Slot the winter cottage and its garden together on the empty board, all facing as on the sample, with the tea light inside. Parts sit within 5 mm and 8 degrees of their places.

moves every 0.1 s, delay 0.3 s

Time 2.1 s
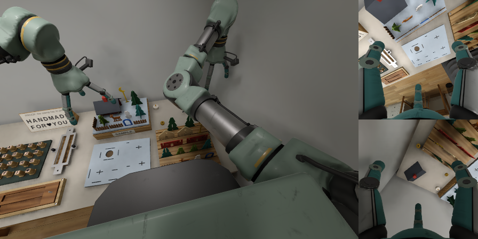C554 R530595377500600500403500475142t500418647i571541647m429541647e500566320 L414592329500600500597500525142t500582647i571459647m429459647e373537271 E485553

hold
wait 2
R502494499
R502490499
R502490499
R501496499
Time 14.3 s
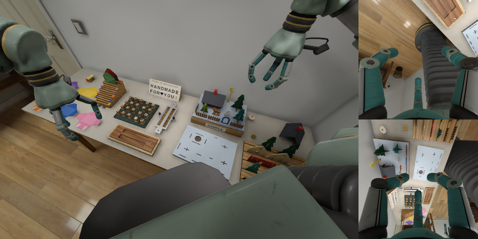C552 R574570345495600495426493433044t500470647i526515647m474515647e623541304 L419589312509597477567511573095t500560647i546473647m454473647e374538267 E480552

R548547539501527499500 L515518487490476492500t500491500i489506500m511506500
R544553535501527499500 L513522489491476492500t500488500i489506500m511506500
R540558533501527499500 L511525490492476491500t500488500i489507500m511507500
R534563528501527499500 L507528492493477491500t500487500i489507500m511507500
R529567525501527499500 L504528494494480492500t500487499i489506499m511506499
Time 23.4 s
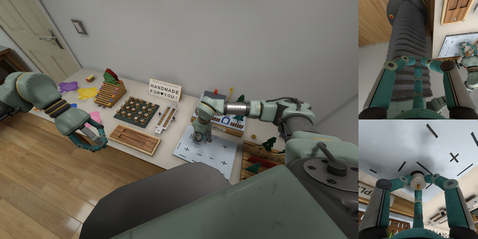C552 R528660343495600502404495528030t500477647i520511646m480511646e596587321 L431607304548583472513525596014t500515647i513493646m487493647e369565259 E480552

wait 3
R501499499
R501501498499500500500
R502503498498499499500
R501505498
R501506498
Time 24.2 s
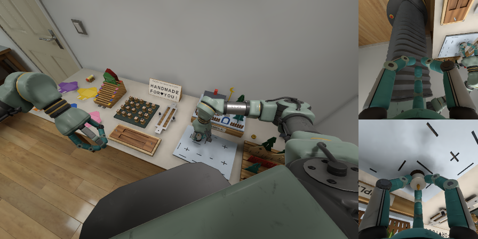C552 R528660344495600502404495528030t500477647i520512646m480511646e596587321 L431607304548583472513525596014t500515647i513493646m487493647e369565259 E480552

R500506498
R501506498
R500504499
hold
R500500499
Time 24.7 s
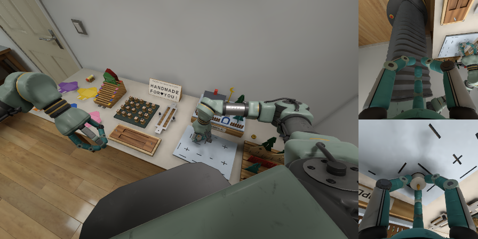C552 R528663343496600500404496527030t500477647i520512646m480511646e595588321 L431607304548583472513525596014t500515647i513493646m487493647e369565259 E480552

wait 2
Rt500511495m513494494
Rt500510496i488493495m512494495
R500500499t500504498i494497498m506497498
Rt500499500i500500499m500499500
R500501499t500498500i501501500m498500500
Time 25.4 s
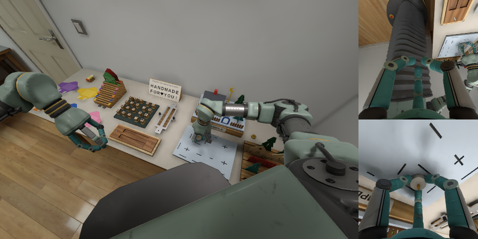C552 R528664343496600500404496527030t500477646i520512646m480512646e595589320 L431607304548583472513525596014t500515647i513493646m487493647e369565259 E480552

Rt500497501i502501500m497501500
Rt500495501i503502500m497502500
Rt500493501i505502500m496503500
Rt500492501
R501500499t500491501
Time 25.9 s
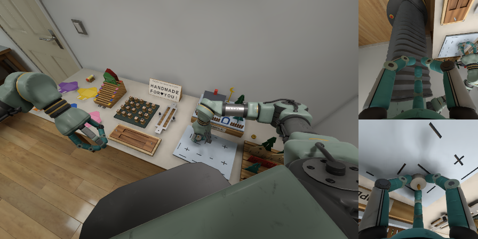C552 R528664344496600500404496527034t500476646i522513647m478513647e595589321 L431607304548583472513525596014t500515647i513493646m487493647e369565259 E480552

R502493499500499500500t500492501
R502483498500497500500t500493501m499500500
R503466498500489500500t500497501
R505450498500478500500t500502500
R511442497500469499500t500504500e512459510
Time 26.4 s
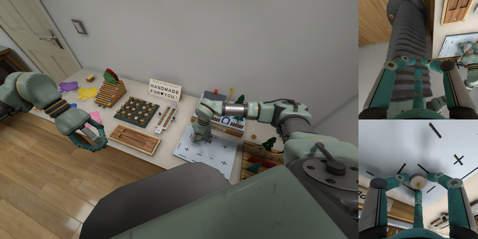C552 R528663343496600500404496527046t500467647i526515647m474515647e595589321 L431607304548583472513525596014t500515647i513493646m487493647e369565259 E480552

R516441496500464499500t500502500i498499500m502499500e515456507
R523446494500462499500t500509500i495498500m505497500
R528451493500462499500t500511500
R534457491500461499500t500506500i496497500m505497500
R538462491501461499500t500505500i496497500m505497500
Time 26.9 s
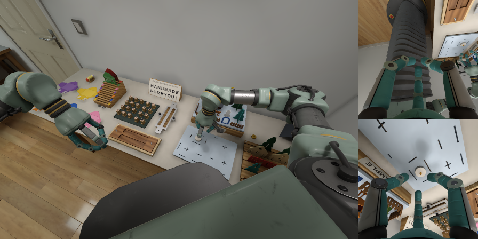C552 R532643343497600499400497492044t500469647i526515647m474515647e600577323 L431607304548583472513525596014t500515647i513493646m487493647e369565259 E480552

R542468489501461499500t500501500i498499500m502499500
R545473489501462499500t500505498i495497498m505497498
R549478488501462499500t500501500i498499500m501499500
R552482488501461499500
R554489487501463499500i500500501
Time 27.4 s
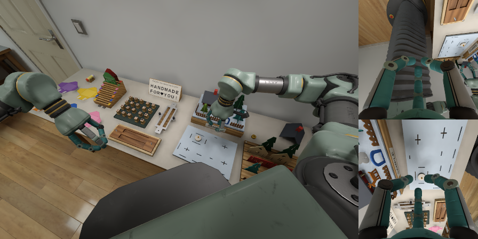C552 R546627339499600499419498441028t500479647i520512647m481511647e612562317 L431607304548583472513525596014t500515647i513493646m487493647e369565259 E480552

R554495487501465499500
R545503488500472500500
R533508491500479500500
R518509495500488500500
R508505498
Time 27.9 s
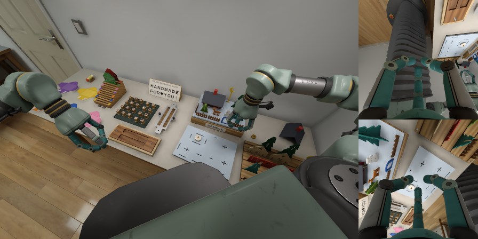C552 R568622335500600500460500409026t500480647i518510647m482510647e626555300 L431607304548583472513525596014t500515647i513493646m487493647e369565259 E480552

hold
hold
hold
hold
hold
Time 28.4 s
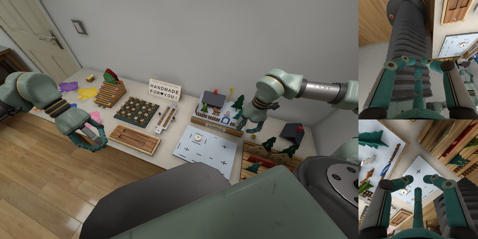C552 R574625333500600500473500404026t500480647i518510647m482510647e631553293 L431607304548583472513525596014t500515647i513493646m487493647e369565259 E480552

hold
R499499498
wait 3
B500500499
B501503491
B502507479
B504513464
B506517452
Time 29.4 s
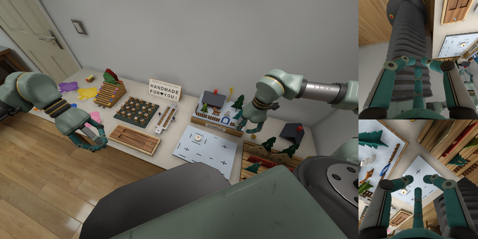C552 R574625333500600500473500404026t500480647i518510647m482510647e631553293 L431607304548583472513525596014t500515647i513493646m487493647e369565259 E480552

B508521440
B509523431
B510525424
B510526420
B510527419
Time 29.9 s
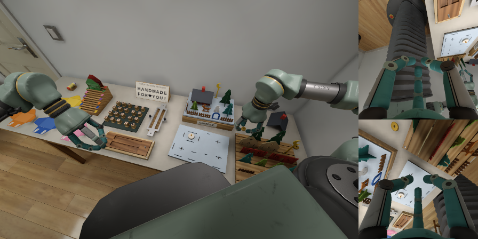C552 R574625333500600500473500404026t500480647i518510647m482510647e630553296 L431607304548583472513525596014t500515647i513493646m487493647e369565256 E480552

B510527420
B510526423
B509524429
B508521438
B507517449
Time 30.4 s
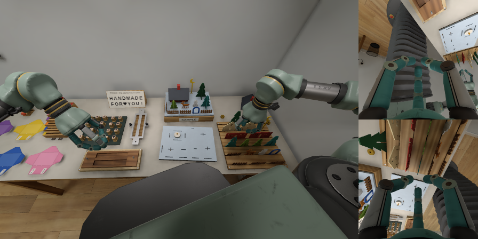C552 R574625333500600500473500404026t500480647i518510647m482510647e630553297 L431607304548583472513525596014t500515647i513493646m487493647e369565256 E480552

B505513462
B503508475
hold
hold
hold
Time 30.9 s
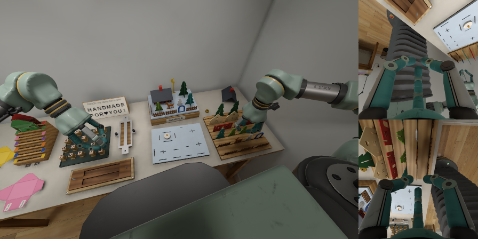C552 R574625333500600500473500404026t500480647i518510647m482510647e631553294 L431607304548583472513526596014t500515647i513493646m487493647e369565258 E480552

hold
hold
hold
R499490498500501500500
R498483497500502500500
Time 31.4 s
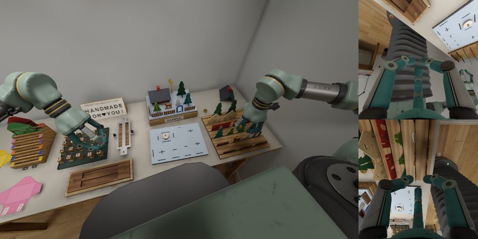C552 R574625333500600500473500404026t500480647i518510647m482510647e631553293 L431606304548583472513525596014t500515647i513493646m487493647e368565259 E480552

R495479492500504500500
R491484487500507500500
R486497481500512500500
R483514478500517500500
R482535477500523500500
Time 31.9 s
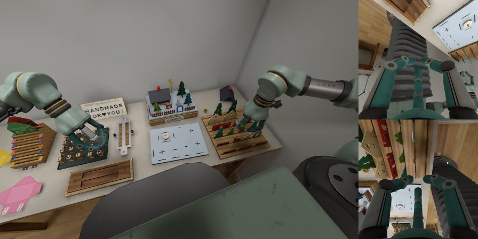C552 R573621332500600500471500404026t500480647i518510647m482510647e631553292 L431607304548583472513525596014t500515647i513493646m487493647e369565259 E480552

R484552479500528500500
R489560484500529500500
R493558490500526500500
R497546495500518500500
R499533497500511500500
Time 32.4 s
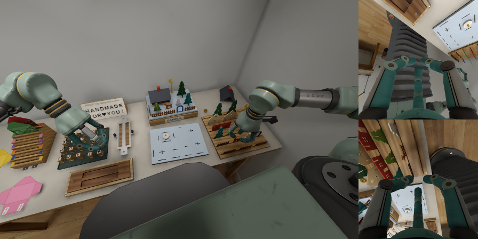C552 R567631324500600500445500417026t500480647i518510647m482510647e630555295 L431607304548583472513525596014t500515647i513493646m487493647e369565259 E480552

R499518498
hold
R499501499
R500499499
hold
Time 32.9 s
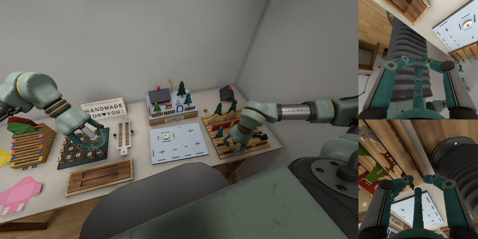C552 R566648322500600500428500430026t500480647i518510647m482510647e627562299 L431607304548583472513525596014t500515647i513493646m487493647e369565259 E480552

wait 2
R500507499
R500516499t500505500i496498500m504498500
R500527498t500506500i495497500m505498500
R500531499t500506500m505497500
R500528499t500506500i495497500m505497500
R500522499t500506500i495497500m505497500e493508508
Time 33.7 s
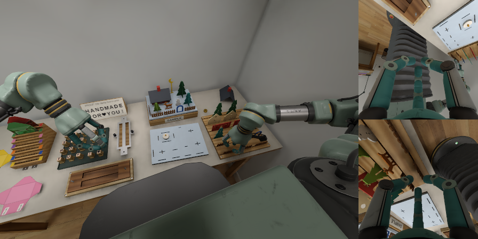C552 R566650323500600500428500430024t500481647i518510647m482510647e626563300 L431607304548583472513525596014t500515647i513493646m487493647e369565259 E480552

R500512498t500506500i495497500m505497500
Rt500506500i495497500m505497500
Rt500501499i499499499m505497499
Rt500502499i497498499
Rt500510495i486492492m511494493
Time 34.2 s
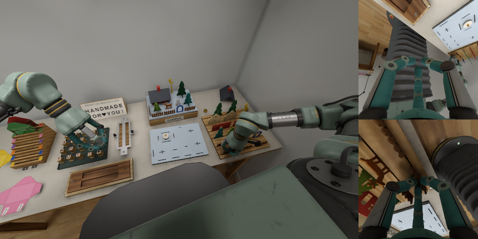C552 R566661322500600500428500430006t500490647i511506647m490506647e624567302 L431607304548583472513525596014t500515647i513493646m487493647e369565259 E480552

R500498499t500519489i476486483m521489485
R500492499t500524484i470483475m527485477
R499484499
R493477500499501500500
R485475500498501499500
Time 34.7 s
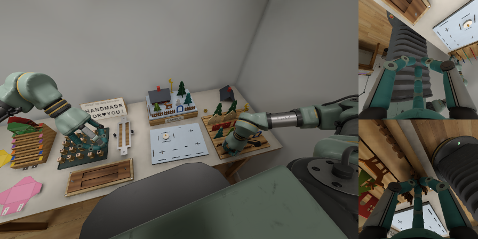C552 R566662322500600500428500430000t500494646i509506647m494503646e623567302 L431607304548583472513525596014t500515647i513493646m487493647e369565259 E480552

R468478500496502499500i472482477
R451481500495502499500
R436487501493503498500
R429492501492504498500
R430499501492504498500
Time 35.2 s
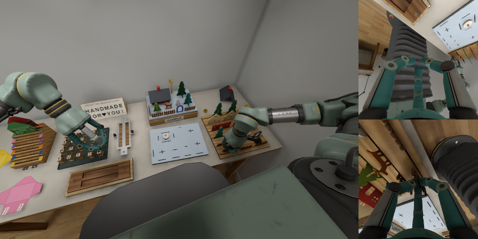C552 R562654323501600498428499431000t500494646i508506647m494503646e622566304 L431607304548583472513525596014t500515647i513493646m487493647e368565259 E480552

R438504500493503498500e442520539
R453509499495502499500
R469513499497501500500
R484515499
R494515499499500500500
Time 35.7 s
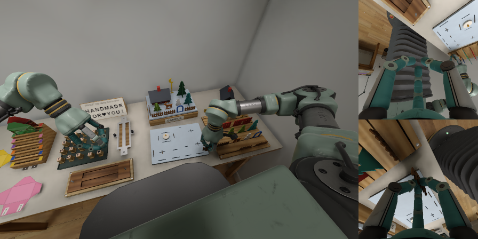C553 R536652323503599487424494435000t500494646i508506647m494503646e602575322 L431607304548583472513525596014t500515647i513493646m487493647e369565259 E480552

R499510499
hold
hold
hold
R500499499
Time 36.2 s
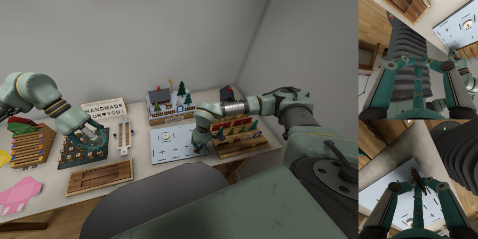C552 R528658323503599484424492436000t500494646i508506647m494503646e593580326 L431607304548583472513525596014t500515647i513493646m487493647e369565259 E480552

hold
hold
hold
R501499500
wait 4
R501501499499499501500
R501504499498497502500
R501505498
R501504499
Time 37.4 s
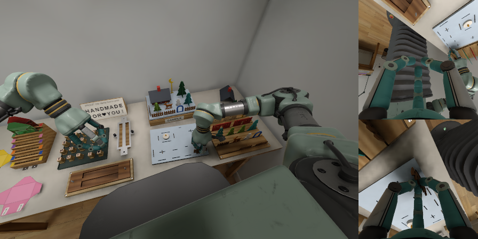C552 R528658323503599484424492436000t500494646i508506647m494503646e593580326 L431607304548583472513525596014t500515647i513493646m487493647e369565259 E480552

R500502500500499501500
R500501501
R499500502
R500500503
R499500503501500500500
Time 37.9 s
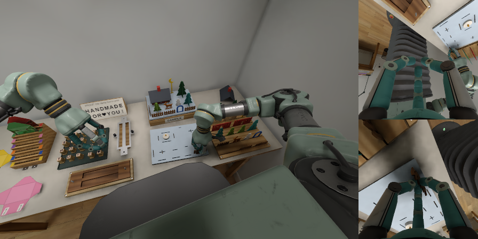C552 R528660323502598482426489434000t500494646i508506647m494503646e593581325 L431607304548583472513525596014t500515647i513493646m487493647e369565259 E480552

R500499501502500500500
R500499499504500501500
R501499496506500501500
R501500494508500501500
R502501493510500502500
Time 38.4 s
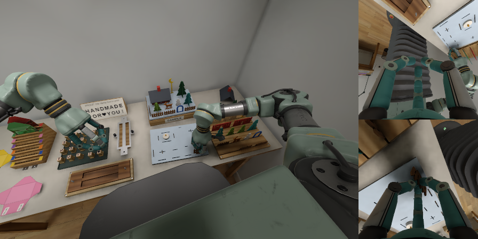C552 R528660324502599483426490434000t500494646i508506647m494503646e593581326 L431607304548583472513525596014t500515647i513493646m487493647e369565259 E480552

R501502494509500502500
R501502495
R500502496503500501500
hold
R500500499501500500500
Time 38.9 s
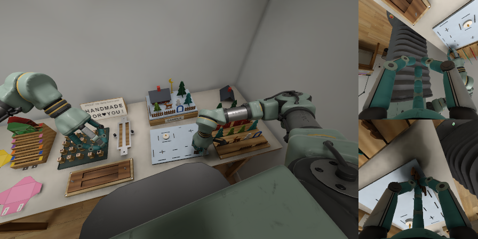C552 R528661323499600494426496433000t500494646i508506647m494503646e596582324 L431607304548583472513525596014t500515647i513493646m487493647e369565259 E480552

hold
hold
R500498499
hold
hold
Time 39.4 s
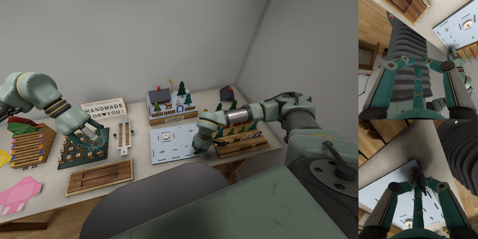C552 R528662322499600496426497433000t500494646i508506647m494503646e596583323 L431607304548583472513525596014t500515647i513493646m487493647e369565259 E480552

R501499498t500513493i483489489m516491489
R501500498t500501499i498499499m502499499
Rt500499500i501501500m499501500
Rt500498500i502501500m498501500
R500500499t500497499i502501499m497502499
Rt500493500i505503499m494504500
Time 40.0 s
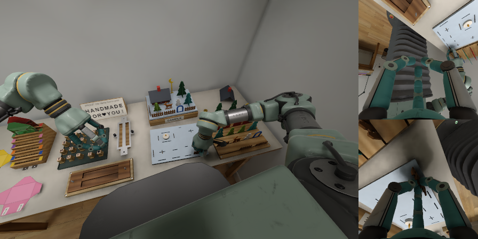C552 R528662322499600496426497433000t500494646i509506647m494503646e596583323 L431607304548583472513525596014t500515647i513493646m487493647e369565259 E480552

R500495499500499500500t500487500i510505499m491506500
R501485499500498500500t500490501i507503500m492505501
R504471500500492500500i503501500
R511456503501484500500
R522448506501474501500
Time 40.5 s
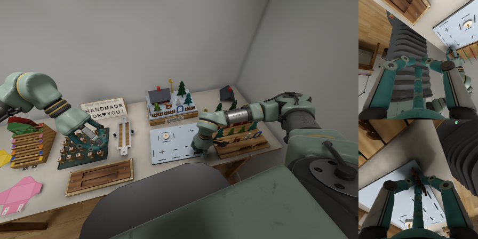C552 R528662322499600496426497433015t500485646i515509646m487507646e596583323 L431607304548583472513525596014t500515647i513493646m487493647e369565259 E480552

R534448509501467501500
R544454512500464501500
R550462514500462501500
R553470516500462501500
R553477516500461502500
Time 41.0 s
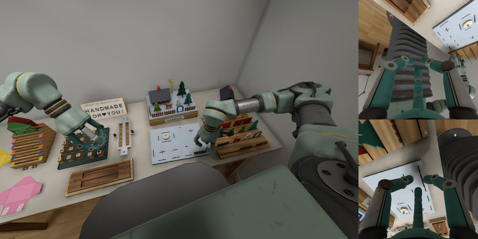C552 R534646324499600497445497417025t500479647i518511646m483510646e603571323 L431607304548583472513525596014t500515647i513493646m487493647e369565259 E480552

R553482516500461502500
R553485516500461502500
R554489516500461501500
R554491517500461501500
R555494517500461501500
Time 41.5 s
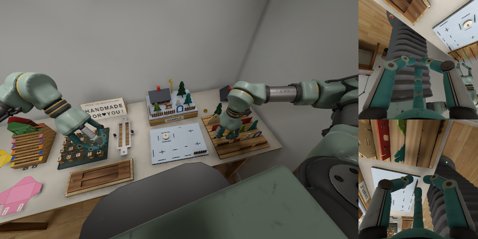C552 R555634331499600496496496400025t500479647i518511646m483510646e620558309 L431607304548583472513525596014t500515647i513493646m487493647e369565259 E480552

R555497517500461501500
R556500517500461501500
R557503517499461501500
R558508517499461500500
R560514518499461500500
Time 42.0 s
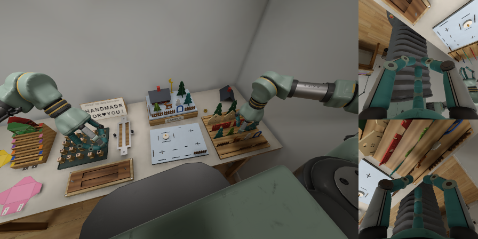C552 R577631338498600495548496413025t500479647i518511646m483510646e629554295 L431607304548583472513525596014t500515647i513493646m487493647e369565259 E480552

R556521517499464500500
R548528514499468500500
R534530510499475500500
R519529505500483500500
R508522502
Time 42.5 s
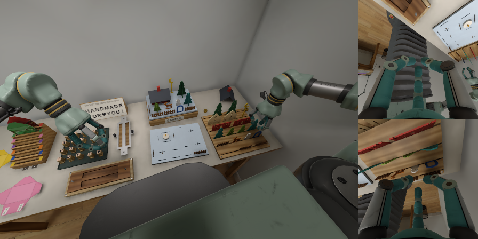C552 R601635345500600493587496450025t500479647i518511646m483510646e632553290 L431607304548583472513525596014t500515647i513493646m487493647e368565259 E480552

R502512499501496500500
hold
hold
hold
R499499499
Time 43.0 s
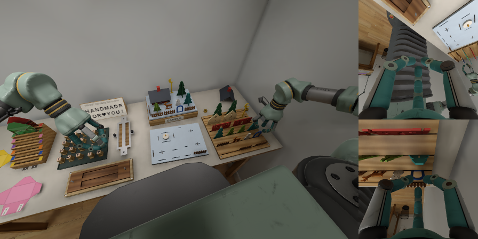C552 R611647348501600492596496472025t500479647i518511646m483510646e631555293 L431607304548583472513525596014t500515647i513493646m487493647e368565259 E480552

Rt500504500i498499500m503499500
R498505498501500500500t500506500i497498500m504498500
R498511496502500500500i497498500m504498500
R498516495t500506500i496498500m504497500
R499516496t500505500i496498500m504497500
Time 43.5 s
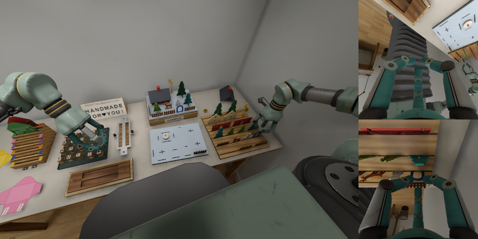C552 R610647348501600493596497473022t500481647i517510646m484510647e631556293 L431607304548583472513525596014t500515647i513493646m487493647e368565259 E480552

R499511497501500500500t500506500i496498500m504497500
R500505498t500506500i496497500m505498500
Rt500506500i496497500m505498500
Rt500500499i496497500m500500499
Ri496498500m500500499
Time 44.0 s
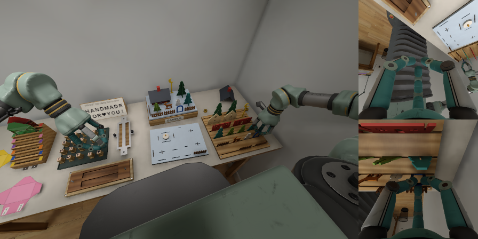C552 R610653347501600494596497473008t500490647i512507646m489506647e630557294 L431607304548583472513525596014t500515647i513493647m487493647e368565259 E480552

Rt500498499i496498500
R499492499i495498500
R499484499t500508496i490495494m511494494
R498470499t500517491i481489485m522488486
R496457498t500523486i474485476m529483477
